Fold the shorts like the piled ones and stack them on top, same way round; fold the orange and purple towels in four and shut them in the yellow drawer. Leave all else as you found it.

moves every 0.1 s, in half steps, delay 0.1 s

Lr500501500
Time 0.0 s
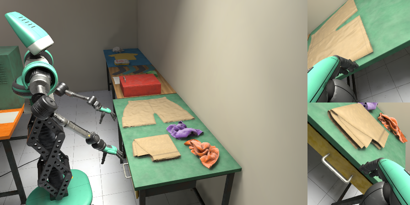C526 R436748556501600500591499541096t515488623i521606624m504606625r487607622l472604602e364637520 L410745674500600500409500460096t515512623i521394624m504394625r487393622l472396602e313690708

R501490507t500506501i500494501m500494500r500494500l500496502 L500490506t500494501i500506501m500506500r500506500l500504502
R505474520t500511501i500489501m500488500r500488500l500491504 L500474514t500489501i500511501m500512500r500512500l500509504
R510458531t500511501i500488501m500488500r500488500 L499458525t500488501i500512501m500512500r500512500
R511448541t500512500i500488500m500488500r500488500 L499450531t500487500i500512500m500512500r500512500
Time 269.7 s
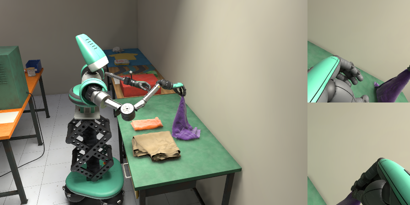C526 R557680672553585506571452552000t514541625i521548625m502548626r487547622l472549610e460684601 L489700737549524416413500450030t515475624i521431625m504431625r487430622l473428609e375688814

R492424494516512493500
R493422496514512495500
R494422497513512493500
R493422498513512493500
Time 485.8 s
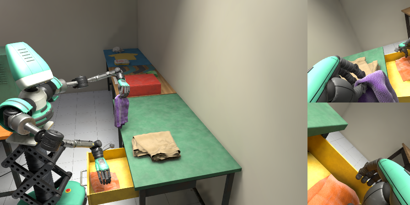C526 R431767537511598482552479417052t515513624i521580625m504580625r487581622l472583609e368679510 L441688669494592460445530578000t522454621i530441626m505448624r488450622l473448609e354678716

R500470500506466503500
R499476499506468503500
R500484497504468502500
R500486497504466502500
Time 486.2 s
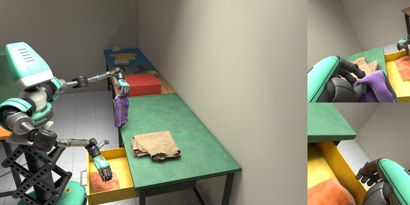C526 R431761537513598488571483432052t515513624i521580625m504580625r487581622l472583609e363673501 L441688669495592460445530578000t522454621i530441626m505448624r488450622l473448609e354678716

R501486499504466502500e477478470
R503488497503468500500
R502490496503468500500
R500490494504468499500e463500463
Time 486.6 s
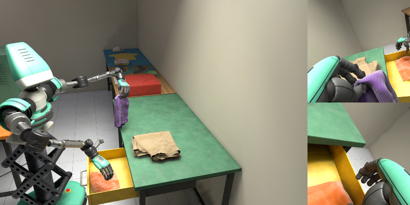C526 R431759537514599493586484451052t515513624i521580625m504580625r487581622l472583609e358670495 L441688669494592460445530578000t522454621i530441626m505448624r488450622l473448609e354678716

R503490494504466499500e461504465
R503492494504466502500
R504490496504468499500
R502492496504468499500
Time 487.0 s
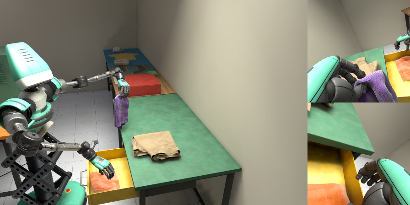C526 R432757536515599500595485474052t515513624i521580625m504580625r487581622l472583609e351669488 L441688669495592460445530578000t522454621i530441626m505448624r488450622l473448609e354678716

R500494494503466500500e468504478
R504494493504466502500
R504494493506468500500
R503494494506468500500
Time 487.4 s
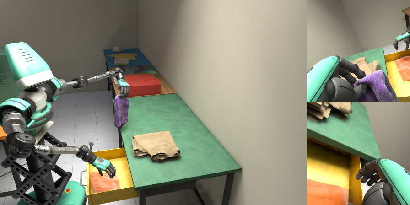C526 R433756535514599506599486498052t515513624i521580625m504580625r487581622l472583609e345669484 L441688669495592460445530578000t522454621i530441626m505448624r488450622l473448609e354678716

R502496496504468502500e488498493
R503496497504466502500
R502496496504466502500e500488500
R503494497503468500500
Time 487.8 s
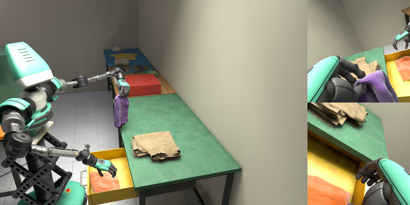C526 R433755534510599512597487522052t515513624i521580625m504580625r487581622l472583609e344667483 L441688669495592460445530578000t522454621i530441626m505448624r488450622l473448609e354678716

R501496499501474501500e521468513
R504496496501480501500e524468516
R504498493500486500500e508490506
R503496494500484500500e490520493
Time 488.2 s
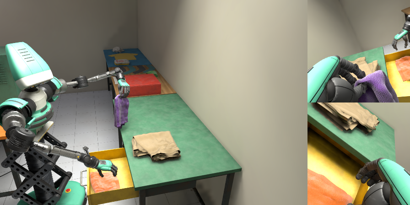C526 R434755534508599514592487537052t515513624i521580625m504580625r487581622l472583609e347661486 L441688669494592460445530578000t522454621i530441626m505448624r488450622l473448609e354678716

R500498497501478501500
R501496499504470502500
R503496497504466502500
R503496494504466502500
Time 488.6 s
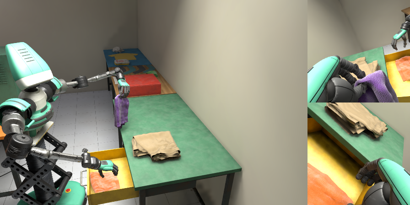C526 R434754533503599517583488554052t515513624i521580625m504580625r487581622l472583609e344672483 L441688669495592460445530578000t522454621i530441626m505448624r488450622l473448609e354678716

R504496496503466500500
R503496497503466500500
R503496497504466502500
R504496496504466502500
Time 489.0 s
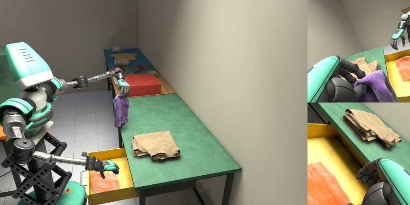C526 R435753532498598519567487573052t515513624i521580625m504580625r487581622l472583609e346678486 L441688669495592460445530578000t522454621i530441626m505448624r488450622l473448609e354678716

R504498496501466501500
R504500496501468501500
R503500497501474501500
R501498499501480501500
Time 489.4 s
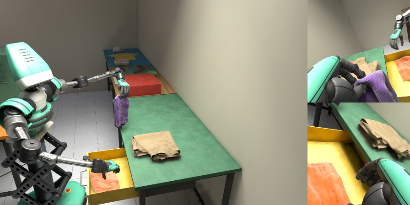C526 R435753532492598520549487586052t515513624i521580625m504580625r487581622l472583609e352682491 L441688669495592460445530578000t522454621i530441626m505448624r488450622l473448609e354678716

R501498499501488501500
hold
hold
hold
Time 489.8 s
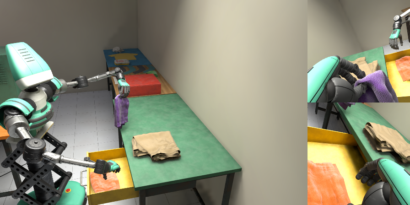C526 R435753531490598520544486589052t515513624i521580625m504580625r487581622l472583609e354682493 L441688669495592460445530578000t522454621i530441626m505448624r488450622l473448609e354678716

hold
hold
hold
hold
hold
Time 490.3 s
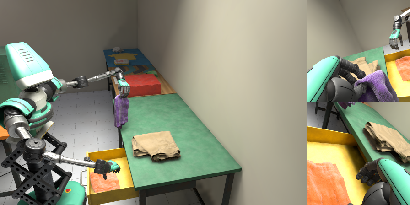C526 R435753531490598520545486589052t515513624i521580625m504580625r487581622l472583609e354682493 L441688669495592460445530578000t522454621i530441626m505448624r488450622l473448609e354678716

hold
hold
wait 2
L489500486501496499500
L480502470506490500500
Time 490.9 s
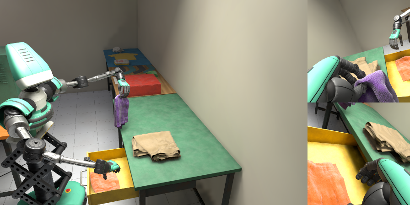C526 R436753531490598520545486588052t515513624i521580625m504580625r487581622l472583609e354682493 L441688668495592461444530577000t522454621i530441626m505448624r488450622l473448609e353678717

L469504455507484502500
L465504445507482502500
L464506441507480502500
L464508441508480500500e470484517
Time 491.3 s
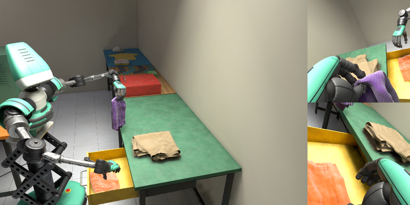C526 R435753531490598520545486588052t515513624i521580625m504580625r487581622l472583609e354682493 L433690655500594467433525570000t522454621i530441626m505448624r488450622l473448609e346677721

L466508441508480500500m500507496e477484513
L468508440508480500500
L469510441510480502500
L471510440508480503500
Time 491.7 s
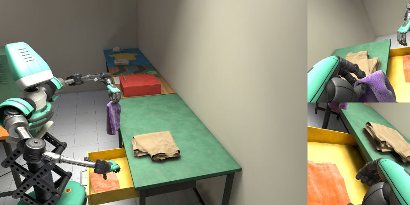C526 R435753531490598520545486588052t515513624i521580625m504580625r487581622l472583609e354682493 L427692645503596473424520562000t521454621i530441626m504448624r488450622l473448609e344674723

L472510438507478504500
L474510437507478504500
L474510434506478503500
L474512431506478503500
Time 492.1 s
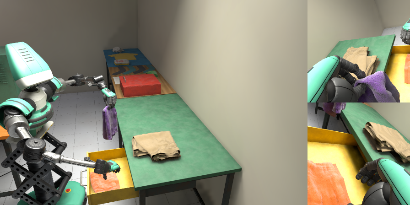C526 R435753531490598520545486588052t515513624i521580625m504580625r487581622l472583609e354682493 L421695629505598479414514548000t521453621i530442626m504447624r488450622l473448609e349676719

L477514429505478506500
L478516427505478506500e562510450
L478516430505476506500e563506444
L478516433507476504500
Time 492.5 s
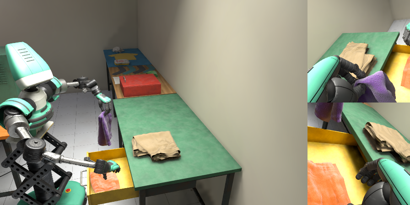C526 R435753531490598520545486589052t515513624i521580625m504580625r487581622l472583609e354682493 L416698616504599483407509535000t520453621i530442626m504447625r488450622l473448609e362678710

L479520437507478504500
L482522443504478504500
L486524453504478504500
L487528460507478504500
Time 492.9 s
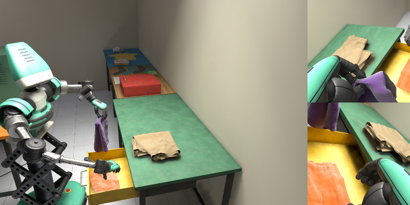C526 R435753531490598520545486589052t515513624i521580625m504580625r487581622l472583609e354682493 L412704603502599489402505518000t520453621i530442626m504446625r488450622l473448609e373681696

L488534467506478503500
L490544471506478503500
L489554474506478503500
L491562476506478503500e513520458
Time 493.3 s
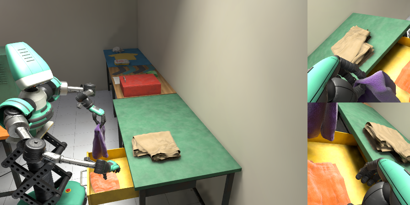C526 R435753531490598520545486588052t515513624i521580625m504580625r487581622l472583609e354682493 L410713598502600493400502503000t520453621i530442626m504446625r488450622l473448609e377685686

L492570480504478502500e508522462
L495570483504480502500
L496558490504484502500
L499540496504488502500
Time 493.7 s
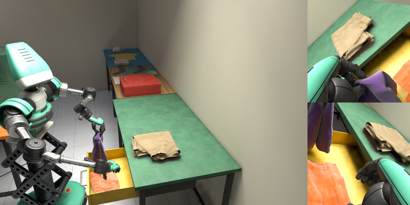C526 R435753531490598520545486588052t515513624i521580625m504580625r487581622l472583609e354682493 L409727594501600496401500489000t519453621i530442626m504446625r488450622l473448609e379690678

L499520499
L497506500
hold
hold
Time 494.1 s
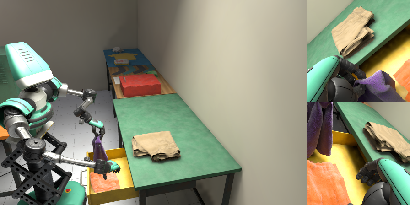C526 R435753531490598520545486588052t515513624i521580625m504580625r487581622l472583609e354682493 L409730594501600497401500486000t519453621i530442626m504446625r488450622l473448609e378691677

hold
hold
hold
hold
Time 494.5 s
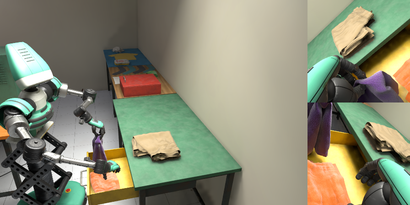C526 R435753531490598520545486588052t515513624i521580625m504580625r487581622l472583609e354682493 L409730594501600497401500486000t519453621i530442626m504446625r488450622l473448609e378691677

hold
hold
hold
hold
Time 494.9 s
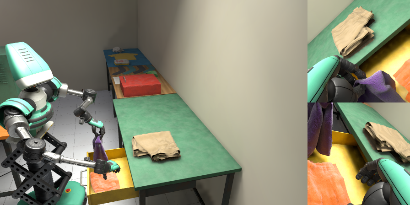C526 R435753531490598520545486588052t515513624i521580625m504580625r487581622l472583609e354682493 L409730594501600497401500486000t519453621i530442626m504446625r488450622l473448609e378691677

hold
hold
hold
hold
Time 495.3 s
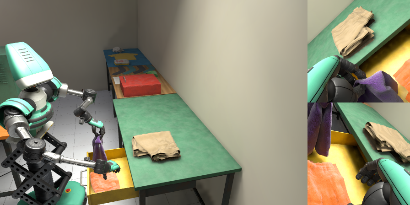C526 R435753531490598520545486588052t515513624i521580625m504580625r487581622l472583609e354682493 L409730594501600497401500486000t519453621i530442626m504446625r488450622l473448609e378691677

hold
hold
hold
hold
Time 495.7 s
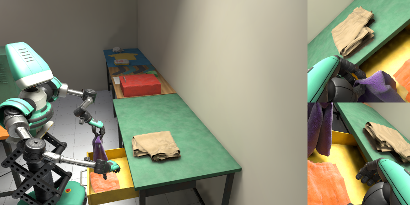C526 R435753531490598520545486588052t515513624i521580625m504580625r487581622l472583609e354682493 L409730594501600497401500486000t519453621i530442626m504446625r488450622l473448609e378691677

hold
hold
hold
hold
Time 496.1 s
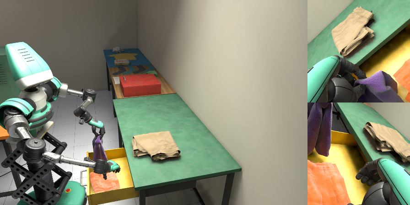C526 R435753531490598520545486588052t515513624i521580625m504580625r487581622l472583609e354682493 L409730594501600497401500486000t519453621i530442626m504446625r488450622l473448609e378691677

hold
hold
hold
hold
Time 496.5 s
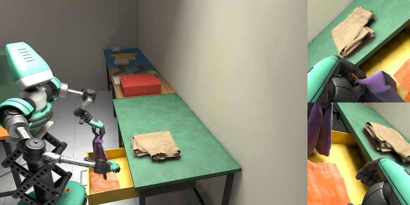C526 R435753531490598520545486588052t515513624i521580625m504580625r487581622l472583609e354682493 L409730594501600497401500486000t519453621i530442626m504446625r488450622l473448609e378691677

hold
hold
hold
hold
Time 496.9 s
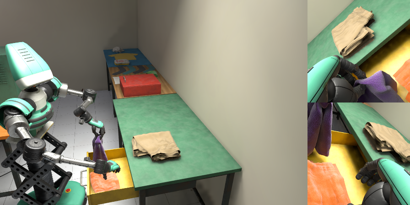C526 R435753531490598520545486588052t515513624i521580625m504580625r487581622l472583609e354682493 L409730594501600497401500486000t519453621i530442626m504446625r488450622l473448609e378691677

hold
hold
L500482500499502501500
L499464501497508503500
L496450501498512504500
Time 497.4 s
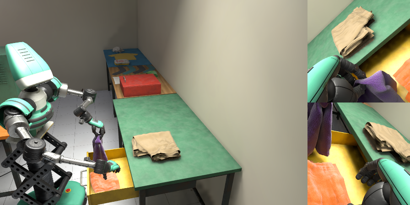C526 R435753531490598520545486588052t515513624i521580625m504580625r487581622l472583609e354682493 L409726594500600496401499489000t519453621i530442626m504446625r488450622l473448609e379690678

L493446501498514504500
L491448503498514504500e505474511
L489456502498516504500
L483464502498518507500
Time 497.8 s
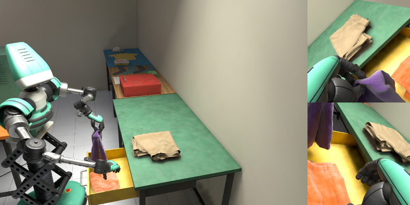C526 R435753531490598520545486588052t515513624i521580625m504580625r487581622l472583609e354682493 L407717594497600496400497498000t519453621i530442626m504446625r488450622l473448609e379685680

L477474502498520510500
L467480500497522511500
L456484497497522511500
L448486497497522511500
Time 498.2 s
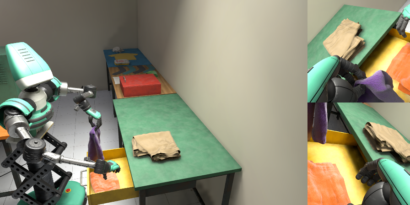C526 R435753531490598520545486588052t515513624i521580625m504580625r487581622l472583609e354682493 L401711594489599495401490513000t520453621i530442626m504446625r488450622l473448609e379684683

L445490497498522513500
L445498497498522513500
L446504495500518511500
L446510495501516507500e499504499
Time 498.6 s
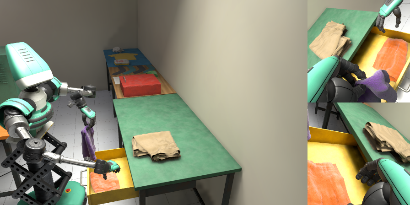C526 R435753531490598520545486588052t515513624i521580625m504580625r487581622l472583609e354682493 L389710594480598496406482529000t520453621i530442626m504447625r488450622l473448609e378686684

L446516493501514507500e499504499
L453522494501512507500
L463528496503512506500
L477532496504506504500
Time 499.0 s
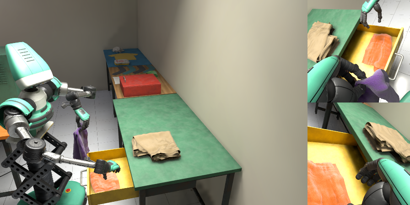C526 R435753531490598520545486588052t515513624i521580625m504580625r487581622l472583609e354682493 L379714593476597499410478538000t520453621i530442626m504447624r488450622l473448609e377688684

L487534498503498503500
L493540498501494501500
L494546500501492499500
L497552500501492499500
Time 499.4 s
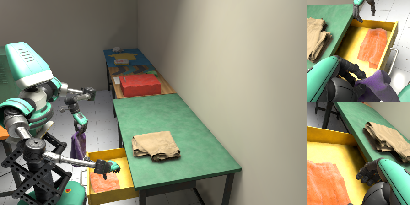C526 R435753531490598520545486588052t515513624i521580625m504580625r487581622l472583609e354682493 L376722592474597501410476537000t520453621i530442626m504447624r488450622l473448609e376692684

L497554500501492499500
L497556500501492499500
L499556501503490500500
L500554500503486500500
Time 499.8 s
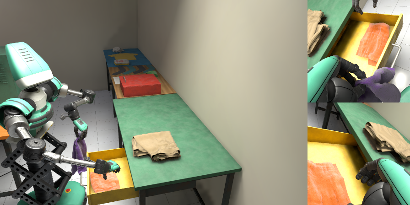C526 R435753531490598520545486588052t515513624i521580625m504580625r487581622l472583609e354682493 L375734592475597501408476531000t520453621i530442626m504447625r488450622l473448609e373697684

L501550499503484500500e493518493
L503552500503482500500e495516491
L506552500503478500500
L510550499503478500500
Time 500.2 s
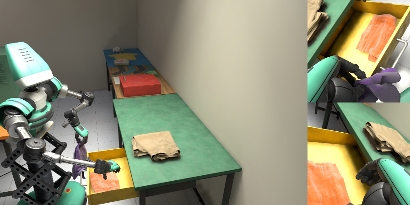C526 R435753531490598520545486588052t515513624i521580625m504580625r487581622l472583609e354682493 L376746592474597499405475518000t520453621i530442626m504447625r488450622l473448609e372702682

L511546498503478500500
L516544499503478500500
L521536499503478500500
L531530501504476502500
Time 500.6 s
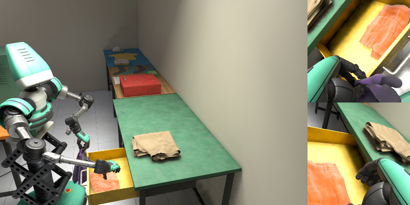C526 R435753531490598520545486588052t515513624i521580625m504580625r487581622l472583609e354682493 L379756592474597497403474501000t519453621i530442626m504446625r488450622l473448609e370706679

L541526503504476502500
L547524503503480503500
L548522504501482501500e505498490
L548520507501486501500
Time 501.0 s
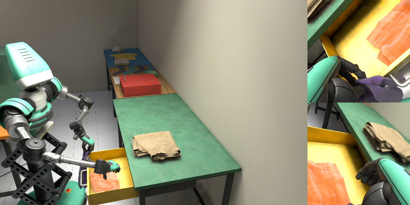C526 R435753531490598520545486588052t515513624i521580625m504580625r487581622l472583609e354682493 L388762592473596496405472485000t519454621i530443626m504446625r488450622l473448609e370707676

L545518507500490500500
L535514505
L524508505500496497500
L511502503
